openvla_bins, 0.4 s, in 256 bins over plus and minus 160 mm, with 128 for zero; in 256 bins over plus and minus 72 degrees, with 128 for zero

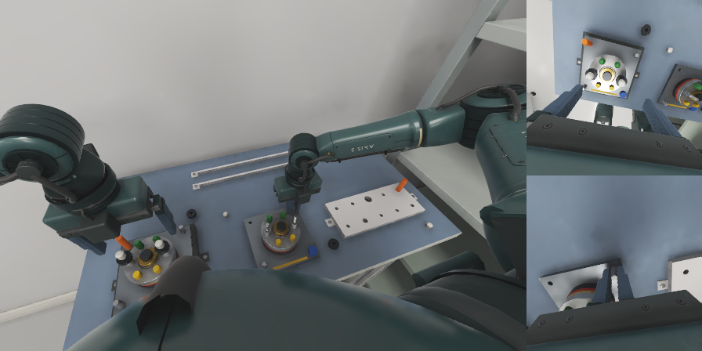R 85 90 592, 0 67 74, 95 -22 20, 12. L -222 107 363, 0 67 74, 95 -23 20, 107. Base. Camera 531, 0 -67 -74

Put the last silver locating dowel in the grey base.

128 128 128 128 128 128 62 128 128 128 128 128 128 248 128 128 128
